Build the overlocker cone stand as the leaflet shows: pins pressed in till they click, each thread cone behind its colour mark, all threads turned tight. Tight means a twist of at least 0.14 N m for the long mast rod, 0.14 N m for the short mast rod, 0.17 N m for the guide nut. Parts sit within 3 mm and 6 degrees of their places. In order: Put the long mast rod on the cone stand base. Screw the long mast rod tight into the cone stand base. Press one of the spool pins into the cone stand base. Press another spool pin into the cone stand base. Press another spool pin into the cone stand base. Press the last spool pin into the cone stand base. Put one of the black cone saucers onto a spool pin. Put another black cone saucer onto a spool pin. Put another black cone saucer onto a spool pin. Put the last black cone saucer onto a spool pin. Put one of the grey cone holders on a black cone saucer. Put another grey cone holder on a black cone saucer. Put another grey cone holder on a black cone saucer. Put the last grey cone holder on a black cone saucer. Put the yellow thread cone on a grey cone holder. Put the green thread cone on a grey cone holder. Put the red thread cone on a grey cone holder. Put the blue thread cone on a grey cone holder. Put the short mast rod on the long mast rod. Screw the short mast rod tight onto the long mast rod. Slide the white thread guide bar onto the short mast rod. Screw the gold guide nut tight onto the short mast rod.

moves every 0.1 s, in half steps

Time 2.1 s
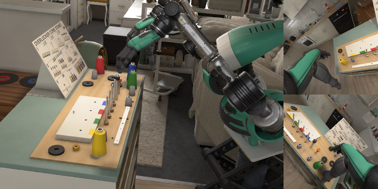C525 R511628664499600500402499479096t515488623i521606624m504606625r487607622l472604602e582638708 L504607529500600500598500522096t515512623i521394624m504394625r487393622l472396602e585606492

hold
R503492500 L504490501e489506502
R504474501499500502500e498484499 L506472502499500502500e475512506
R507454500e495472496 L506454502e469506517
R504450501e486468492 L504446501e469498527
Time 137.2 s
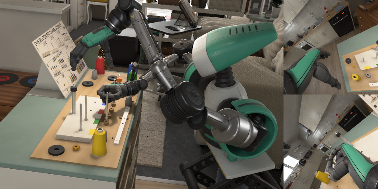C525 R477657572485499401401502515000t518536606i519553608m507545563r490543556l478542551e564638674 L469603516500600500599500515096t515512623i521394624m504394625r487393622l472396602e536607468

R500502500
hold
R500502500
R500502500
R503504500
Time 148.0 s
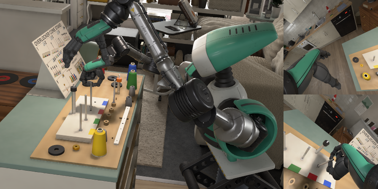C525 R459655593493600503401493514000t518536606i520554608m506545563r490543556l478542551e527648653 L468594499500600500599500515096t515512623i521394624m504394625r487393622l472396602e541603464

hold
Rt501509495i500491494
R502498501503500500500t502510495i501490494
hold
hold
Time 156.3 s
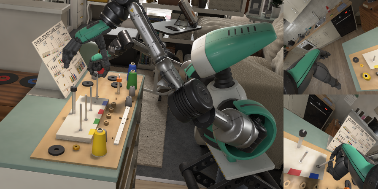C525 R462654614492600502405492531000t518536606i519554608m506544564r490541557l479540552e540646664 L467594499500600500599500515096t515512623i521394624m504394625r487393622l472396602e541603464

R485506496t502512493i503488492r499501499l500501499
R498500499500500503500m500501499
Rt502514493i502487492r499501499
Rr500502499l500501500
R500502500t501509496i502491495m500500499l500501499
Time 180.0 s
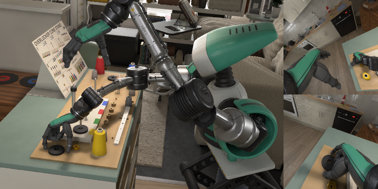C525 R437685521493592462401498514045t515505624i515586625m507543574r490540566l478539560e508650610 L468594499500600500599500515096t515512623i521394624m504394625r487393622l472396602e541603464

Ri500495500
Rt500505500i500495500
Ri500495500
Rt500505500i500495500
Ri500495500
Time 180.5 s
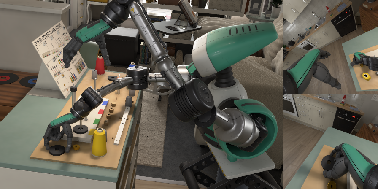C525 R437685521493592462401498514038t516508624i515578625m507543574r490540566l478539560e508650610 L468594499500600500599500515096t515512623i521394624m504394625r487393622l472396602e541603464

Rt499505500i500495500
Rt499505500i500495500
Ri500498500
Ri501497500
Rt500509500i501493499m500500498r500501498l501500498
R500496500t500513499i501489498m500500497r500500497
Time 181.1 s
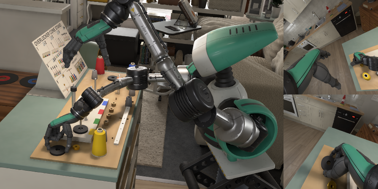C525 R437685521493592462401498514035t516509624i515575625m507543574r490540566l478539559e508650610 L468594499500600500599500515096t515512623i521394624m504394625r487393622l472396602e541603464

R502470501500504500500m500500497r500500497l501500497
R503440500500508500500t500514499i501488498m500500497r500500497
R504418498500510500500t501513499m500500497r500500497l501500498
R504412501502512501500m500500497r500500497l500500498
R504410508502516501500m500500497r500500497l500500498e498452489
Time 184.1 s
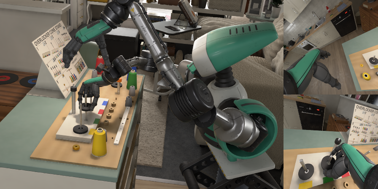C525 R456668572475592471421498561034t516511624i515574625m507545563r490543556l478541551e521644647 L468594499500600500599500515096t515512623i521394624m504394625r487393622l472396602e541603464

R500560500
R502544501
R503522500
hold
R500500500
hold
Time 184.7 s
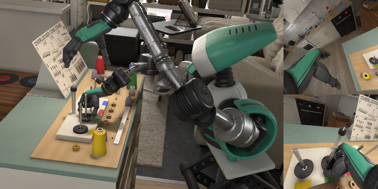C525 R456678572475592471421498561034t516511624i515574625m507545563r490543556l478541551e523647648 L468594499500600500599500515096t515512623i521394624m504394625r487393622l472396602e541603464

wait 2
R500500500
R502504501
R502508501
R501508498
R501504498
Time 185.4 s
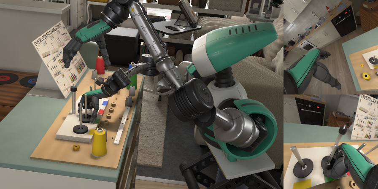C525 R456679572475592471421498561034t516511624i515574625m507545563r490543556l478541551e523648648 L468594499500600500599500515096t515512623i521394624m504394625r487393622l472396602e541603464

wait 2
Rt500510500i501491499
Rt500503500i500497500
Rt500499500i500501500
Rt500499500i500501500
Rt500498500i500502500
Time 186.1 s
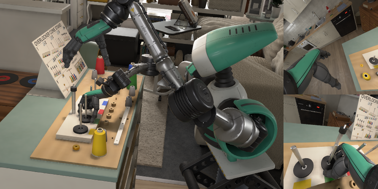C525 R456679572475592471421498561037t516509625i515576626m507545563r490543556l478541551e523648648 L468594499500600500599500515096t515512623i521394624m504394625r487393622l472396602e541603464

Rt500498500i500502500
Rt500495500i500507500m500500502r500499501l500499501
R500500500t499494500i500510500m500499506r500499502l501498503
Rt499497500m500498507r500499505l501498505
Rt499501500m500499507r500499504
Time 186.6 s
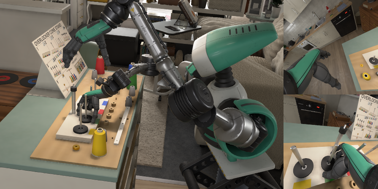C525 R456679572475592471421498561046t515503625i515587626m507543569r490541559l479539555e523648648 L468594499500600500599500515096t515512623i521394624m504394625r487393622l472396602e541603464

Rm500500505r500499507
Rl500500502
Rt500501500m500501502r500499504
Rr500500502l500500502
hold
R500494500i500501500l500500502
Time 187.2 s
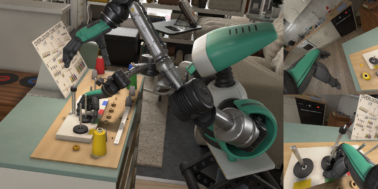C525 R456679572475592471421498561045t515505625i515587626m507544574r490540566l478539558e523648648 L468594499500600500599500515096t515512623i521394624m504394625r487393622l472396602e541603464

R500468500
R500438500
R500418500
R500410500e491462488
R500408500e491460488
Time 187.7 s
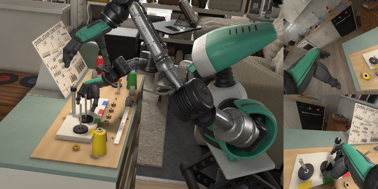C525 R456664572475592471421498561045t515505625i515588626m507544574r490540566l478539559e521643646 L468594499500600500599500515096t515512623i521394624m504394625r487393622l472396602e541603464

R502414504e493464490
R505434526500498500500e509478512
R508458556500494500500e531490539
R513484585500492500500e556502565
R518506602498490499500e576510578
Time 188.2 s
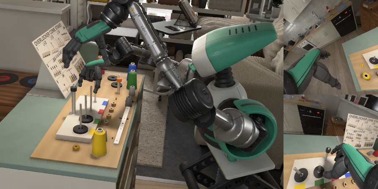C525 R458650582476592470419498558045t515505625i515588626m507544574r490540566l478539559e527638653 L467594499500600500599500515096t515512623i521394624m504394625r487393622l472396602e541603464

R519514607498490499500e589512578
R516516608500490500500
R516516608500490500500
R519518607500490500500
R519518607500490500500
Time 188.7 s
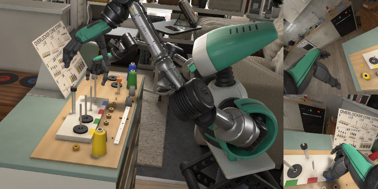C525 R463654610479592468414498551045t515505625i515588626m507544574r490540566l478539559e552640670 L468594499500600500599500515096t515512623i521394624m504394625r487393622l472396602e541603464

R516516608500490500500
R516516608500492500500
R517516606500492500500
R519518607500490500500
R516516608500490500500e562502504
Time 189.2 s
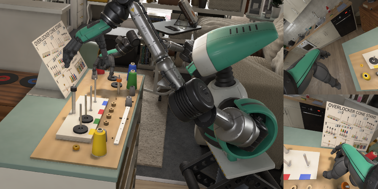C525 R467659638482592466410498543045t515505625i515588626m507544574r490540566l478539559e575637676 L468594499500600500599500515096t515512623i521394624m504394625r487393622l472396602e541603464

R516516608500490500500e549506502
R516516608500490500500e540504500
R518516609500492500500e533498500
R519520607501492498500e521502499
R517518606500490500500e511504498
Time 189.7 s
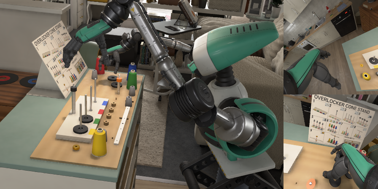C525 R472663667486592465406499535045t515505625i515588626m507544574r490540566l478539559e585638676 L468594499499600500599501515096t515512623i521394624m504394625r487393622l472396602e541602464

R516524605500488500500
R513528598502488501500
R512530587502488501500
R512536570
R510538553500494500500
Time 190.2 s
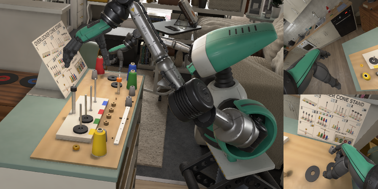C525 R476671691489592463403499526045t515505625i515588626m507544574r490540566l478539559e583639676 L468594499500600500599500515096t515512623i521394624m504394625r487393622l472396602e541603464

R505544536
R503544522503496500500
R503530510
hold
R500498500
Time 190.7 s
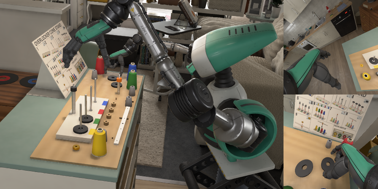C525 R477680696490593464403499523045t515505625i515588626m507544574r490540566l478539559e582640676 L468594499500600500599500515096t515512623i521394624m504394625r487393622l472396602e541603464

hold
R500502500
R500522500499498502500
R502540501
R502534501
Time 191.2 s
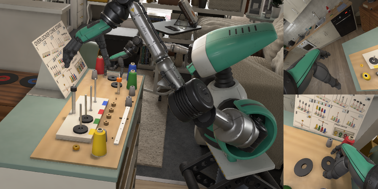C525 R477684696490593463403498522045t515505625i515588626m507544574r490540566l478539559e582640676 L468594499500600500599500515096t515512623i521394624m504394625r487393622l472396602e541603464

hold
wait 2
Rt500502500i501498500
Rt500504500i500496500
hold
Ri500496500
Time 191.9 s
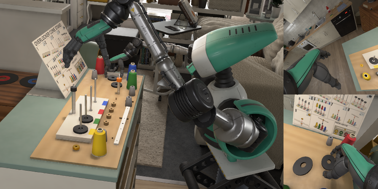C525 R477685696490593464403499522043t515506624i515585626m507544574r490540566l478539559e582640676 L468594499500600500599500515096t515512623i521394624m504394625r487393622l472396602e541603464

Rt500504500i500496500
Ri500496500
Rt500499500i500495500
Ri500495500
Ri500495500
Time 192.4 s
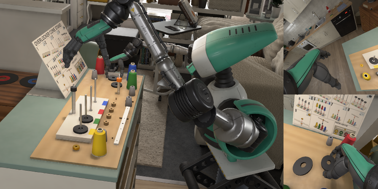C525 R477685696490593464403499522040t515506624i515578626m507544574r490540566l478539559e582640676 L468594499500600500599500515096t515512623i521394624m504394625r487393622l472396602e541603464

Ri500494500
Ri500494500
Ri500494500
Ri500493500
Rt500504500i501495499
Rt500510500i501492498m500500498r500500498l501500499
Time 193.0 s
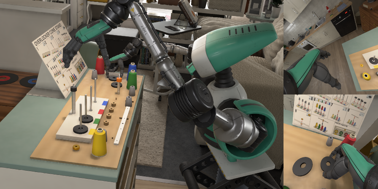C525 R477685696490593464403498522038t515505624i515573626m507544574r490540566l478539559e582640676 L468594499500600500599500515096t515512623i521394624m504394625r487393622l472396602e541603464

Rt500514500i501488497m500500497r500500497l501501497
R500498500m500500497
R500476500t500514500m500500497r500500497l501500497
R498452499m500500497r500500497l500500498
R500436487500502500500i502488498m500500497l500500498
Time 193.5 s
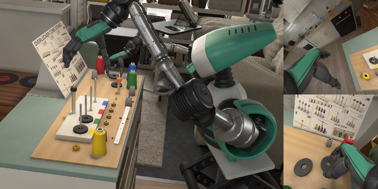C525 R477681696490593464403498522036t515507625i515571625m507544569r490540562l479540555e582640676 L467594499500600500599500515096t515512623i521394624m504394625r487393622l472396602e541603464

R496434469500504500500m500500497r500500497l500500498
R491440443500508500500
R487446418500512500500t501513499m500500497r500501497l500501498e516498499
R485452401500512500500
R483456394500512500500m500500497l500501498
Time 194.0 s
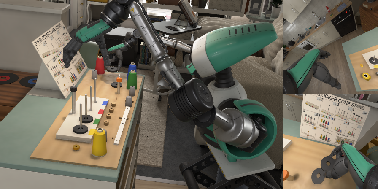C525 R474666680487593465405498530036t515507624i515572626m507544565r490541558l479541552e585639676 L468594499500600500599500515096t515512623i521394624m504394625r487393622l472396602e541603464

R482462391498512499500m500501498r499501498
R482462391498510499500
R482464391498510499500
R482464391499510502500
R484462389499512502500
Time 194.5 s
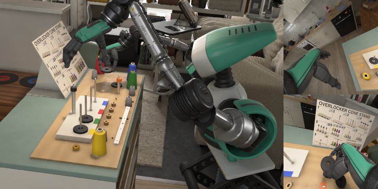C525 R469656652483593466408498540036t515507624i515572626m507545563r490542556l478541551e580637676 L468594499500600500599500515096t515512623i521394624m504394625r487393622l472396602e541603464

R482462391498512499500
R482462391498512499500
R482462391500510500500
R482462391500510500500e403504476
R482464391500512500500e397498467
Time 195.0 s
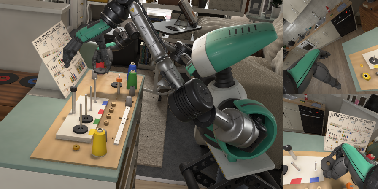C525 R464646623480592467413499549036t515507624i515572626m507545563r490542556l478541551e558639673 L467594499500600500599500515096t515512623i521394624m504394625r487393622l472396602e541603464

R484468389500514500500e396492456
R484480392500514500500
R484490405500512500500t502513499r500501499l500501500
R487504425500510500500
R492522448500508500500
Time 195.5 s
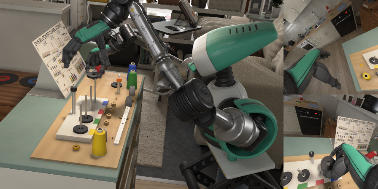C525 R460642598476592470419499559036t516507624i515572626m507545563r490542556l478542551e535638660 L467594499500600500599500515096t515512623i521394624m504394625r487393622l472396602e541603464

R497536468500506500500
R499528484500504500500
hold
hold
hold
R499512502
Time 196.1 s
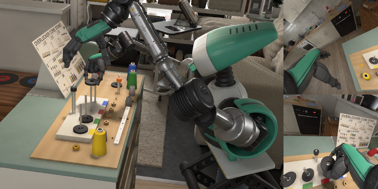C525 R459647593475592470421499561036t516507624i515572626m507545563r490543556l478542551e532639658 L468594499500600500599500515096t515512623i521394624m504394625r487393622l472396602e541602464

R498526503
R498540503
R500550500
R500566500e516512512
R501580498
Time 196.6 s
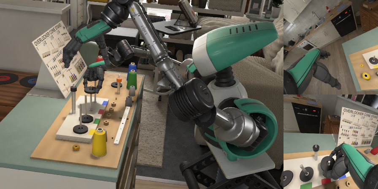C525 R458658594475592470421499561036t516507624i515572626m507545563r490543556l478542551e535642660 L467594499500600500599500515096t515512623i521394624m504394625r487393622l472396602e541602464

R503584500
R502578501
R500562500
R500544500
R501522498
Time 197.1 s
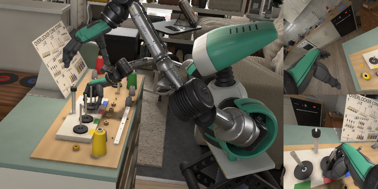C525 R458677594475592470421498561036t516507624i515572626m507545563r490543556l478542551e538647662 L467594499500600500599500515096t515512623i521394624m504394625r487393622l472396602e541602464

hold
hold
R500500500
R500504500
R500508500
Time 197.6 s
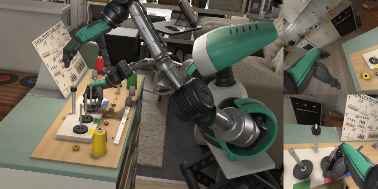C525 R458678594475592470421498561036t516507624i515572626m507545563r490543556l478542551e538647662 L468594499500600500599500515096t515512623i521394624m504394625r487393622l472396602e541602464

R501508498
hold
hold
R502500501
hold
Rt501509500i501491498
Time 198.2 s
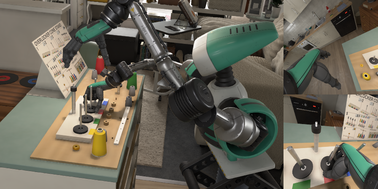C525 R458679594475592470421498561036t516507624i515572626m507545563r490543556l478542551e538648663 L468594499500600500599500515096t515512623i521394624m504394625r487393622l472396602e541602464

Rt500503500i500497499
Rt500499500i500501500
Rt500499500i500501500
Rt500498500i500502500
Rt500498500i500502500
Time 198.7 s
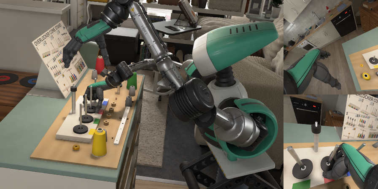C525 R458679594475592470421498561040t516505624i515575626m507545563r490543556l478542551e538648663 L468594499500600500599500515096t515512623i521394624m504394625r487393622l472396602e541602464

Rt500495500i500507500m500499502r500499501l500499501
Rt499494500i500513500m500499505r500497503l500500503
Rt499497500m500498507r500498506l500499504
Rt499501500m500499507r500499504l501498506
Rt500504500m500500506r500500503
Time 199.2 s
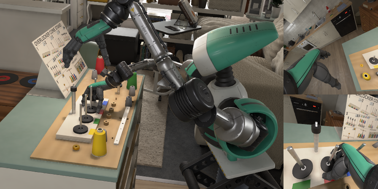C525 R458679594475592470421498561049t515501624i515587626m507543571r490540561l478540556e538648663 L468594499500600500599500515096t515512623i521394624m504394625r487393622l472396602e541602464

Rt500505500r500501504l500500502
Rl500500502
Rr500501503
Rr500500502
R500494500
R500468500r500499501l501499501
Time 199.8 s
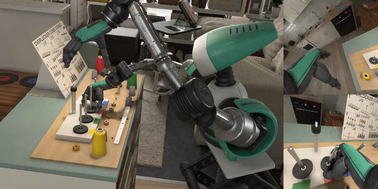C525 R458679594475592470421498561045t515505624i515588626m507544574r490541566l478540559e538648662 L468594499500600500599500515096t515512623i521394624m504394625r487393622l472396602e541602464

R500438500
R501418498e488474493
R501410498
R500408500
R500410503
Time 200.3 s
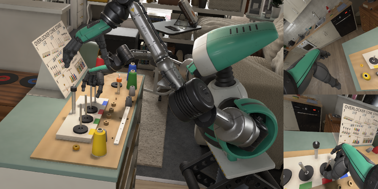C525 R459659593475592470421498561045t515505624i515588626m507544574r490540566l479539560e535642660 L468594499500600500599500515096t515512623i521394624m504394625r487393622l472396602e541602464

R505416516500492500500
R509426532500482500500
R514452554500474500500
R520478573500468500500
R525500587500464500500
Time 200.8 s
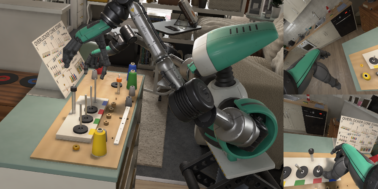C525 R462644604481592467412499547045t515505624i515588626m507544574r490540566l479539560e543639666 L468594499500600500599500515096t515512623i521394624m504394625r487393622l472396602e541602464

R526512595500464500500
R528520599500466500500
R528524602500468500500
R528526605500468500500
R528528605500468500500
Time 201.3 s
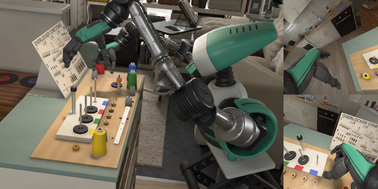C525 R469649629492593463402499518045t515505624i515588626m507544574r490540566l479539560e570637675 L468594499500600500599500515096t515512623i521394624m504394625r487393622l472396602e541602464

R528528605500468500500
R530530603500468500500e540510503
R528530602500468500500
R528534599500466500500
R525542592500464500500
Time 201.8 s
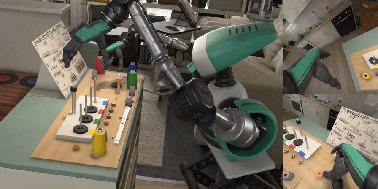C525 R477658656503593462401499489045t515505624i515588626m507544574r490540566l479539560e580638676 L468594499500600500599500515096t515512623i521394624m504394625r487393622l472396602e541603464

R524550584502462501500
R520566573502462501500
R516578562501466498500
R510576540501474498500
R506564522502480501500
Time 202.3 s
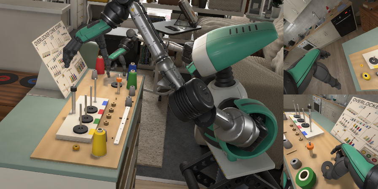C525 R482675674514593465408499460045t515505624i515588626m507544574r490540566l479539560e575639676 L467594499500600500599500515096t515512623i521394624m504394625r487393622l472396602e541603464

R504538508502488501500
hold
hold
hold
R500512500
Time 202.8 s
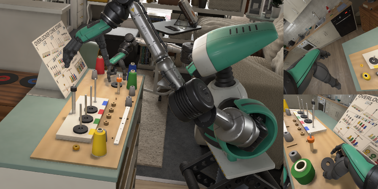C525 R483680675516593466411499455045t515505624i515588626m507544574r490540566l479539560e573639676 L468594499500600500599500515096t515512623i521394624m504394625r487393622l472396602e541603464

R500526500
R500530500
R501526498
R501514498
hold
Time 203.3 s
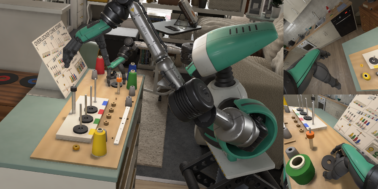C525 R483685675516593466411499455045t515505624i515588626m507544574r490540566l479539560e573640676 L468594499500600500599500515096t515512623i521394624m504394625r487393622l472396602e541603464

hold
R500502500
Rt500503501i500498500
Rt500506500i500496500
Rt500505500i500496500
R500502500500498500500t500504500i500496500
Rt500505500i500496500
